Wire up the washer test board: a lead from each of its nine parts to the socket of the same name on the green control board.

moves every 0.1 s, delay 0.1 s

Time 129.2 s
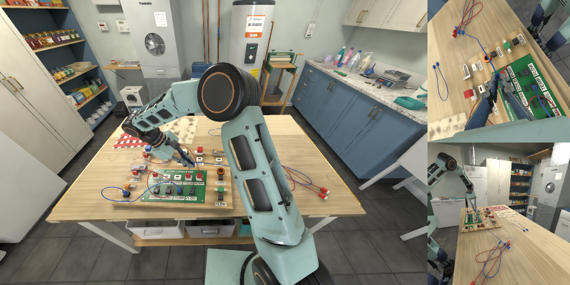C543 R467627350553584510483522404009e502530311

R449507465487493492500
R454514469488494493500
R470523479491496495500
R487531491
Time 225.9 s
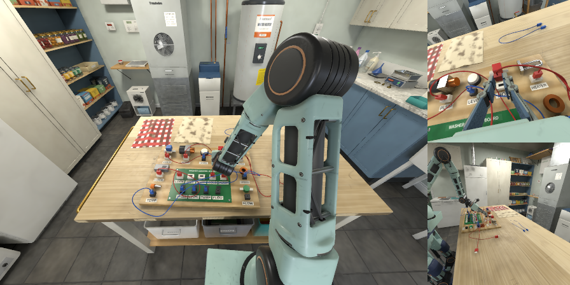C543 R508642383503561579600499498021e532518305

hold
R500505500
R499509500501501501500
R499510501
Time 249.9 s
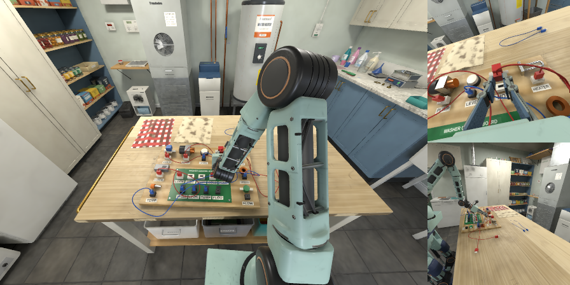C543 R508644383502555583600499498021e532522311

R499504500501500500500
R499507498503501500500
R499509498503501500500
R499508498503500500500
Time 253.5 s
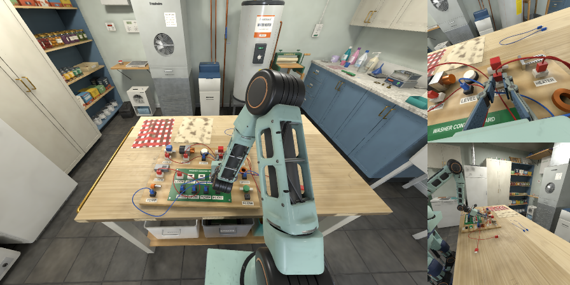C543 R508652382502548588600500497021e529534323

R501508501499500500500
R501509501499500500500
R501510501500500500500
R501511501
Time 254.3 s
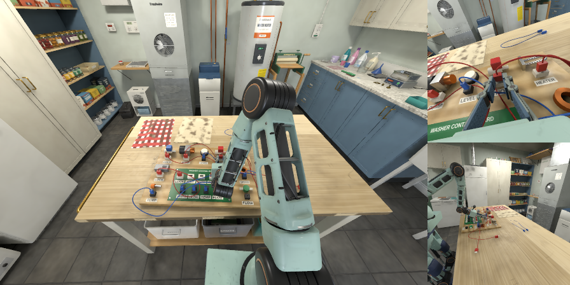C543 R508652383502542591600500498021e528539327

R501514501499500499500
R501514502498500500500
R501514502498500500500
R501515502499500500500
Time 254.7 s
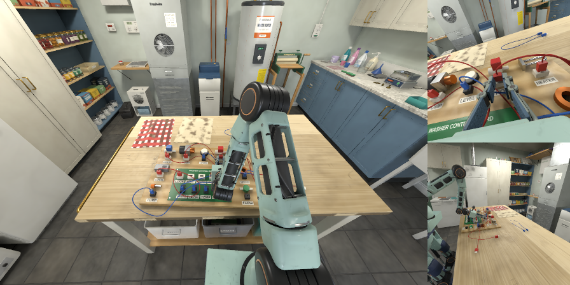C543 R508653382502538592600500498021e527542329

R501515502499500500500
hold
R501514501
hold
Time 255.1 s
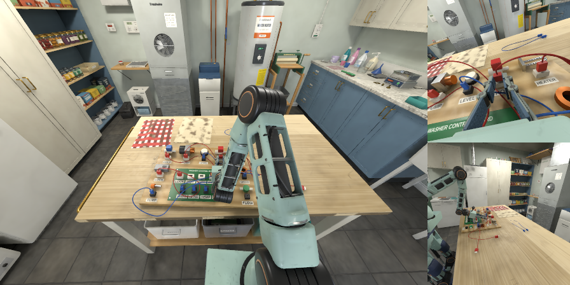C543 R508653382502535594600500498021e527544331

R501514501496501500500
R501512501
R501509500
R501507500
R501506500
hold
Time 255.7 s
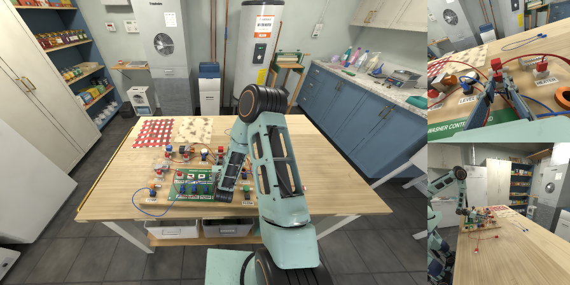C543 R508653382502536593600500498021e527543329

R501505500
hold
R501504499
hold
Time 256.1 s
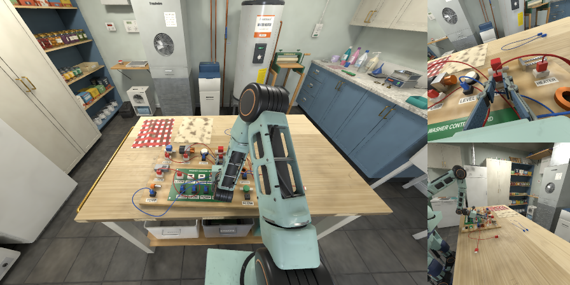C543 R508653382502537593600500498021e527543329

hold
R501505499
R501505500499500500500
R501506500499499500500
hold
R501507501
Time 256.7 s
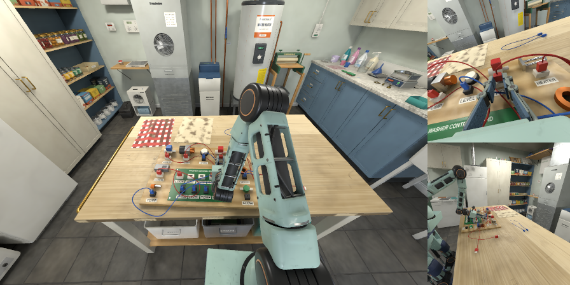C543 R508653382501537593600500498021e527543329

hold
R501508501498500500500
R501509501498501500500
R501510501
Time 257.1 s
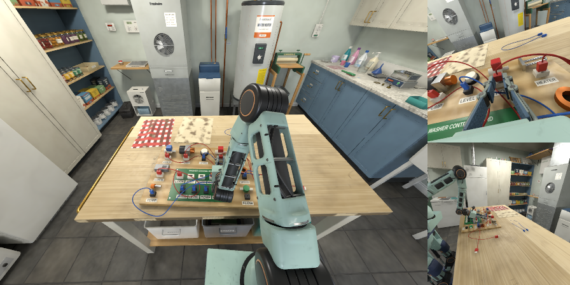C543 R508653382501537593600501498021e527543329

R501511501498502500500
hold
R502512502497501500500
R500501502500500500500
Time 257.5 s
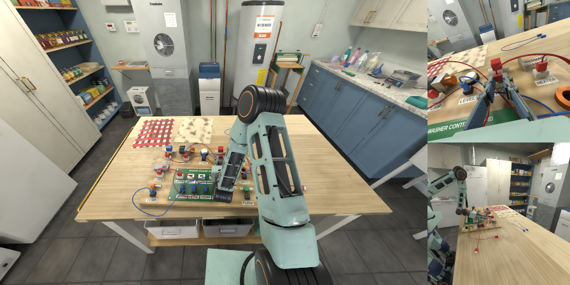C543 R508653382502535593600500498021e526544330

hold
hold
hold
hold
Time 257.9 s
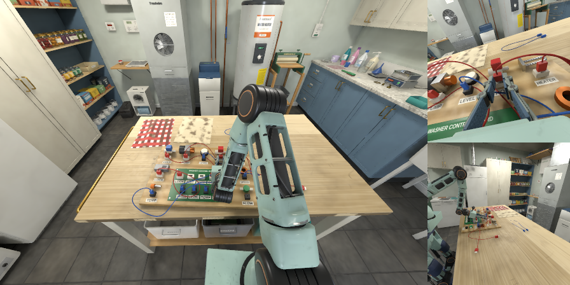C543 R508653382502536593600500498021e526543329

R500501502498500500500
R500500503495500500500
R500500503494500500500
R500500503494501500500
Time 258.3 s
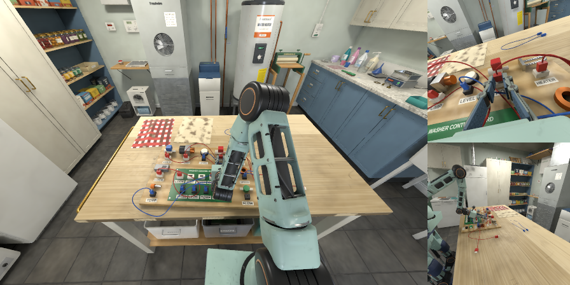C543 R508653382502540592600500498021e527541327

R500500503493501500500
R500500503493500500500
R500500502495500500500
R499500502497500500500
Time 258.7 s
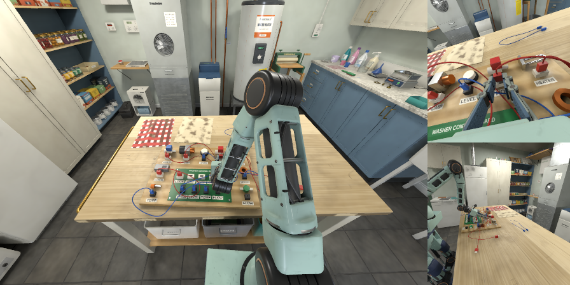C543 R508652383503549587600500497021e529533322

hold
hold
R500501502498500500500
R500502502497500500500
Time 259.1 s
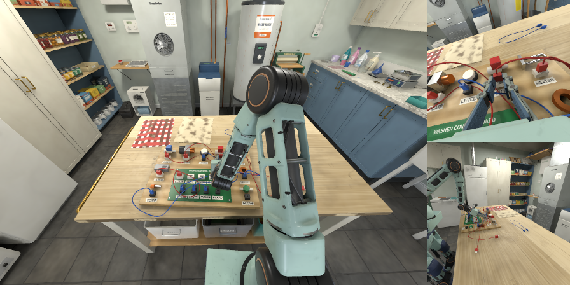C543 R508652383503551586600499497021e529532320

R500505502498500500500
R500508501
R500511501
R500513502
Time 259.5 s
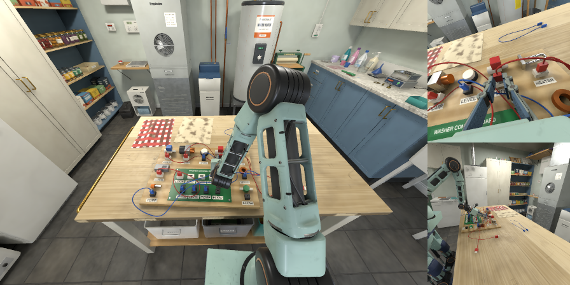C543 R507652383503553585600499497021e529531320

R500515502
R500513501
hold
R500512502
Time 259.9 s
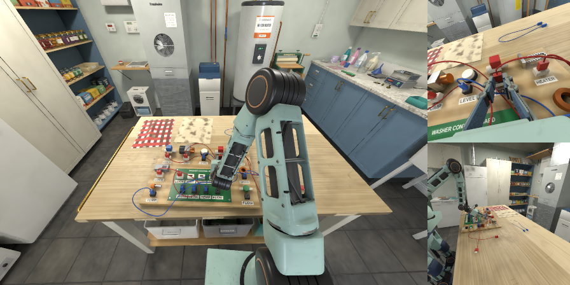C543 R507653384503552586600500496021e529533322

R500508502
R500503502
R500502501
hold
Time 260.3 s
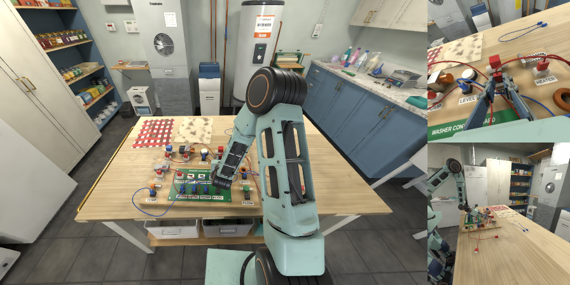C543 R507653383503553585600500496021e529532321

hold
R500500500500500500500
hold
hold
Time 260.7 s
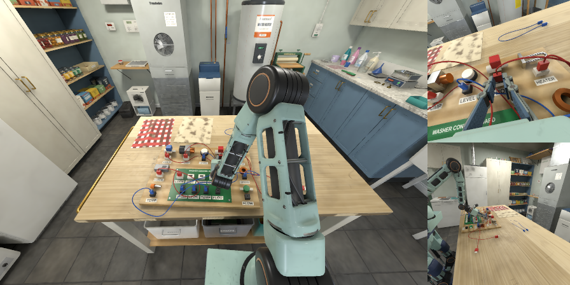C543 R508653383503554584600500497021e529531320

hold
R500500500500500500512
hold
hold
hold
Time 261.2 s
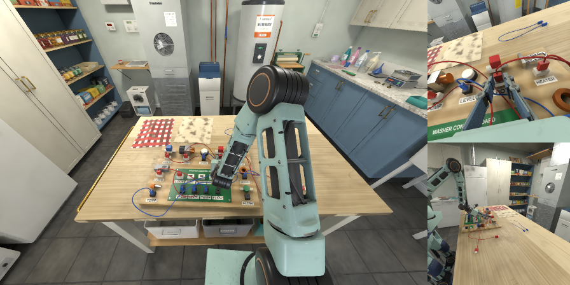C543 R508653383503554584600500497031e529531320

R500497496
R499490485499500500500
R499478477
R500461479498502503500
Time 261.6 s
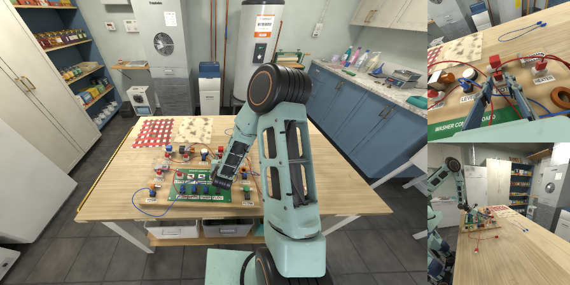C543 R507651380503554584600500496033e529529317

R504455486496506507500
R507463493494510513500
R510475500491513518493
R512482504489514518500
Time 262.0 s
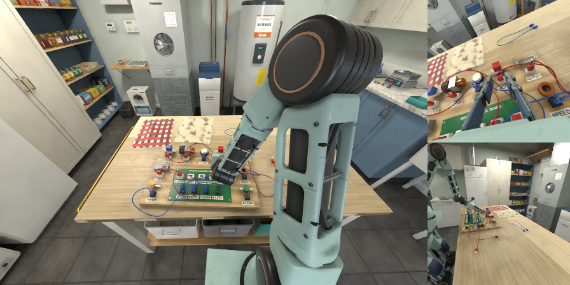C543 R509634373504559581599510488033e531512296

R514485503489515517500
R518491502488516516500
R518497503488515514500
R513499503491511510500
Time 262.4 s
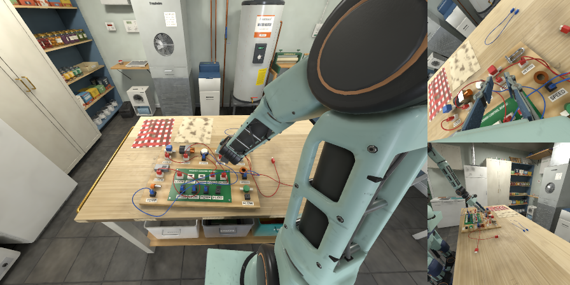C543 R516628374503573569587531463031e534506280

R509500501494508507500
R509500501495508506500
R509499502495508506500
R510499502495509506500
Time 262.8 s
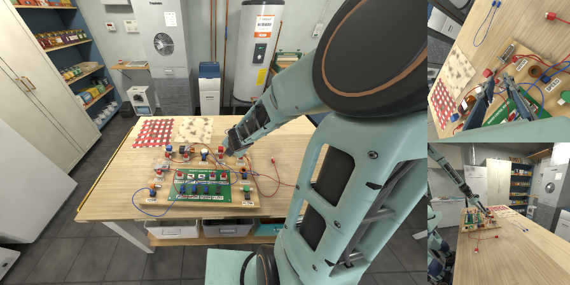C543 R521628375502580560576537447026e533505278

R513499502495511507500
R514500502494512508500
R516500502493514509500
R519499503492518511500
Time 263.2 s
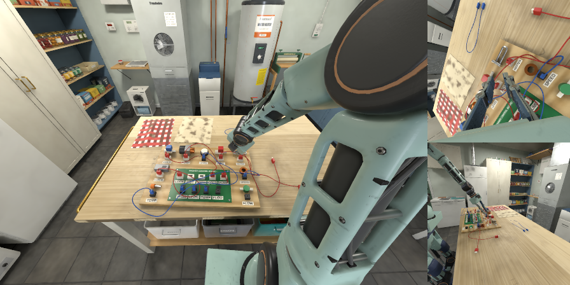C543 R526627376502585553563540433026e538506279

R522499503492521512500
R523500502494521512500
R523500502495522511500
R523500502495523510500
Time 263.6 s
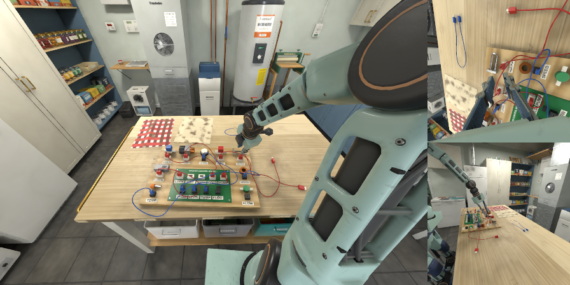C543 R535627377501590543533540415026e546507281

R524500503496523509500
R525500502497524509500
R525500502498524510500
R525500502500524510500
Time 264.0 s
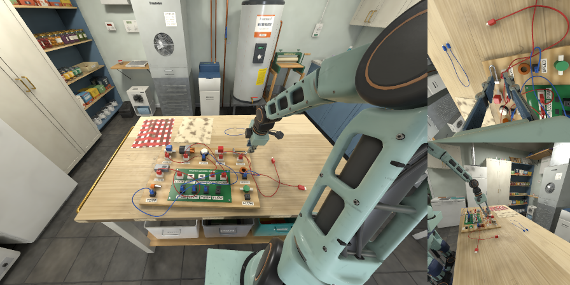C543 R545627378501593537496537407026e550509283

R525501501501524509500
R524500501502524509500
R524500502503523509500
R524501501503523509500
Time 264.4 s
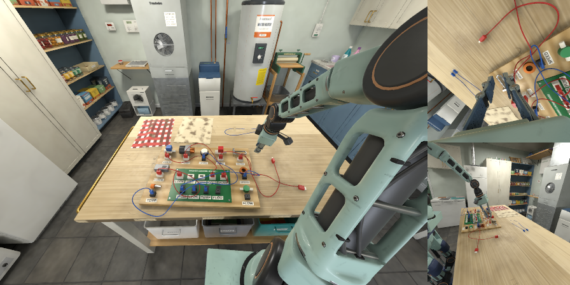C543 R556627379500593537457534416026e553509283

R523503501504523509500
R522506500506522510500
R522508500507521510500
R522509500508521511500
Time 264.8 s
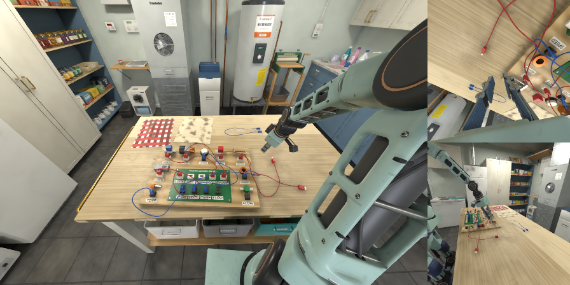C543 R566629379501590543427530439026e556510282

R521510500509521512500
R521510500509521513500
R520509500509520513500
R520510500509519513500
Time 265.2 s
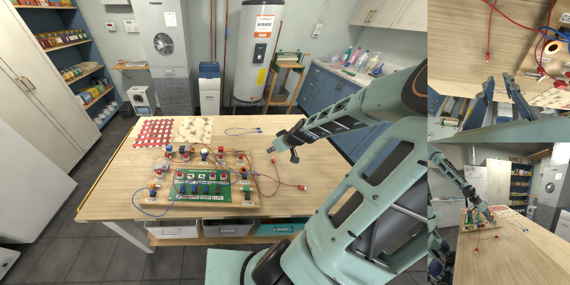C543 R576633379500584554407520469026e565512280

R520513501509518513500
R517521502508515512500
R512526503506511509500
R505526503
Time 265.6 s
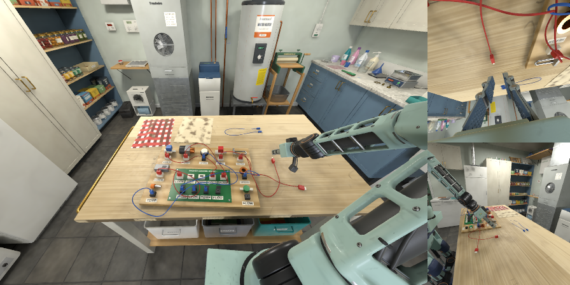C543 R584640380501577564400504497026e584521276

R501520502
R499509501500500500500
R500501500
hold
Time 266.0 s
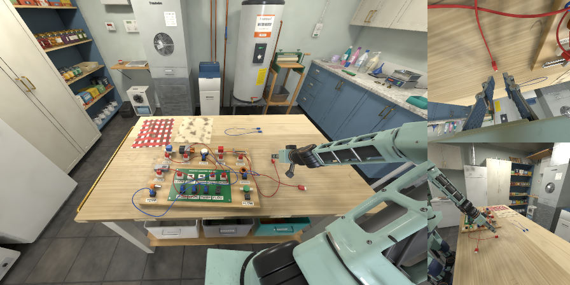C543 R585648381501575566400500501026e592529278

R500500500
R501504501
R502512503500499500500
R503519505
